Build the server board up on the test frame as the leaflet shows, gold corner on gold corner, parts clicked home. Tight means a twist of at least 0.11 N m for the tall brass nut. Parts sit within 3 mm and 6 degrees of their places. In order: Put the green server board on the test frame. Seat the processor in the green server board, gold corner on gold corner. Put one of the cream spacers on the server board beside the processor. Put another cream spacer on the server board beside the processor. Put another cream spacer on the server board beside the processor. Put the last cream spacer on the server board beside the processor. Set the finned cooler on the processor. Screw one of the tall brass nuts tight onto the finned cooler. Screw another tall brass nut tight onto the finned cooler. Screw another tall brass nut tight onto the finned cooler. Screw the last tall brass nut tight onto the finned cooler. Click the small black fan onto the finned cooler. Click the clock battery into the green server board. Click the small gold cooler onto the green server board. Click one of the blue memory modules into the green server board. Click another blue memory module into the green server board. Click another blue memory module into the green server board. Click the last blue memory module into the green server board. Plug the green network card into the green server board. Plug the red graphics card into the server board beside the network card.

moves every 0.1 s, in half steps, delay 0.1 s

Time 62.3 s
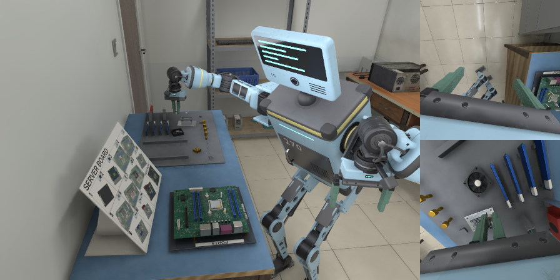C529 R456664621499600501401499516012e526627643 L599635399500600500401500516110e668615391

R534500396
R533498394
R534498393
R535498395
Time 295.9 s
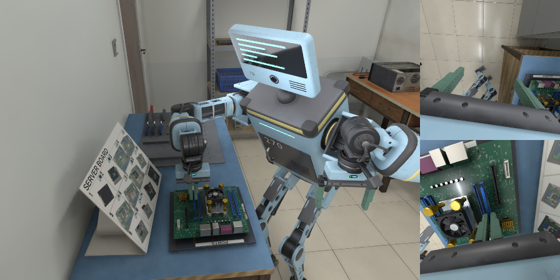C529 R486669450499600500401499489005e473624524 L589635400500600500400500507110e659613398

R503502500
R503504500498498501500
R503508500
R500510500
R500510500
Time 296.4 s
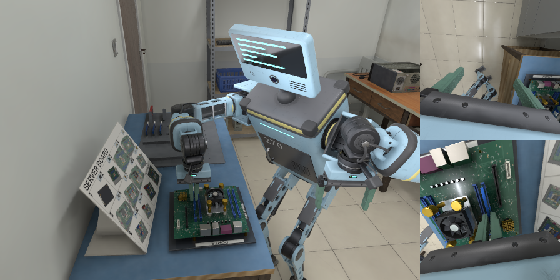C529 R486670450498600500401498488005e473625525 L589635400500600500400500507110e659613398

R500510500
R500510500
R500512500
R500516500
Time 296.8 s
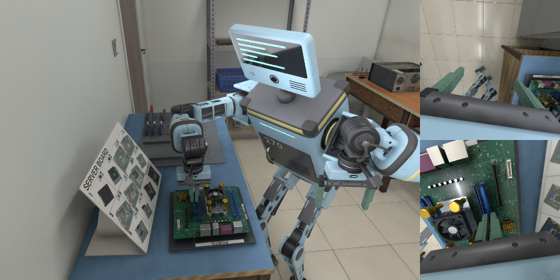C529 R486672450498600499401498489005e473626525 L590635400500600500400500507110e659613398

R500516500
R500518500
R500522500
R500526500
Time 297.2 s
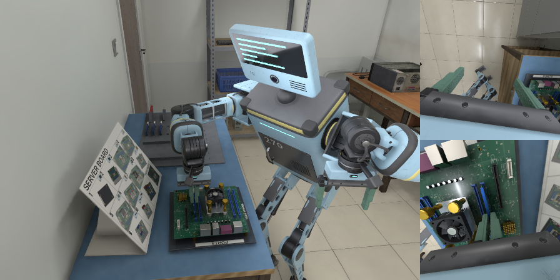C529 R486672450498600500401498489005e473626525 L590635400500600500400500507110e659613398

R500528500
R500526500
R498528501
R498530501
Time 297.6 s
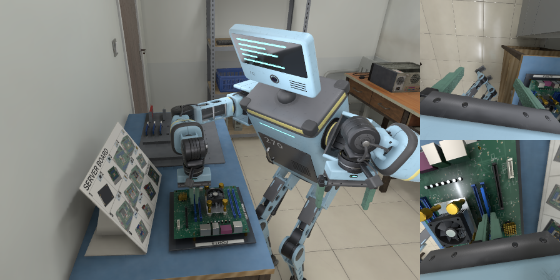C529 R487673450498600499401498489005e473627525 L590635400500600500400500507110e659613398

R499502498
hold
hold
hold
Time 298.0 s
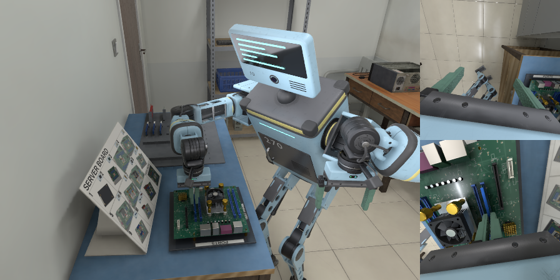C529 R486673450499600499401499488005e473627525 L589635399500600500400500507110e659613398

hold
hold
R498502501500500500527
hold
hold
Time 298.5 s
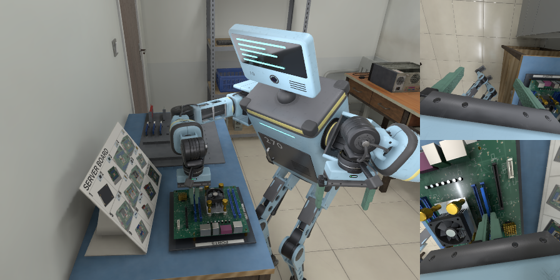C529 R486674450499600499401498489016e473627525 L589635399500600500400500507110e659613398

hold
hold
hold
R500496500
R500488500
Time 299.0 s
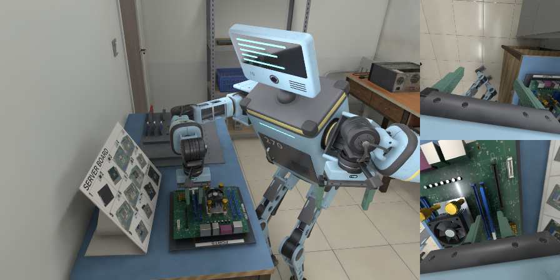C529 R486673450499600499401498489032e473627525 L589635399500600500400500507110e659613398

R500482503
R498480510
R491482529
R481484557
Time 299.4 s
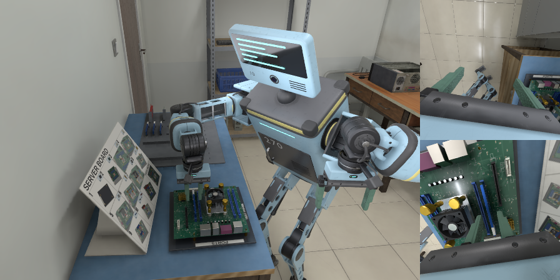C529 R486669453498600499401498488032e471625528 L590635399500600500400500507110e659613398

R472486580
R468488594
R465490603502500499500
R465494605
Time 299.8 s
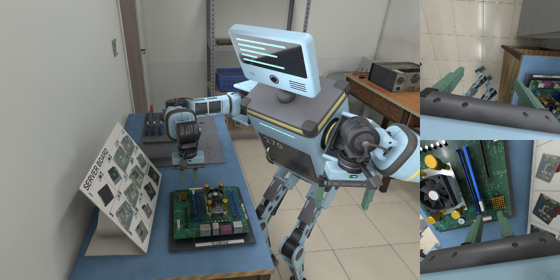C529 R479667473498600499401498489032e463625547 L589635399500600500400500507110e659613398

R465496605
R465496605
R465496605502502499500
R465498605e503498609
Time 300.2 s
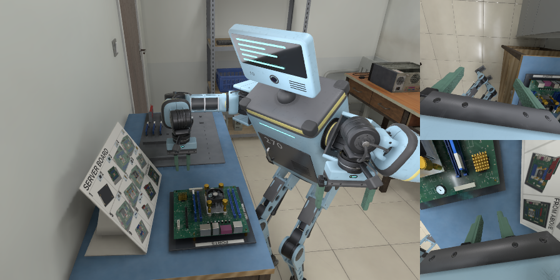C529 R471666496499600499401498489032e460626570 L589635399500600500400500507110e659613398

R463500604502500499500e510498606
R463500604e518498609
R465498605
R465498603
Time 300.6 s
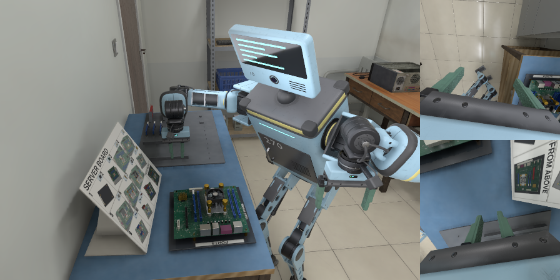C529 R464665519499600499401499489032e464626594 L589635399500600500400500507110e659613398

R466502604
R465500605
R463500607502502499500
R465500605
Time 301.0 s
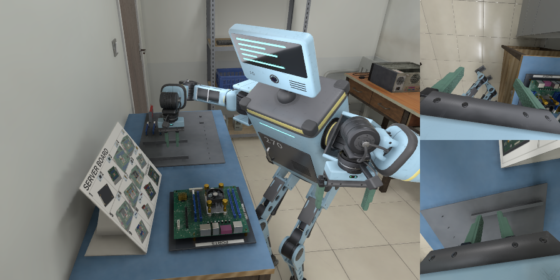C529 R456666542499600499401499490032e474626615 L589635400500600500400500507110e659613398

R463500604
R463502604
R465502605
R465502605
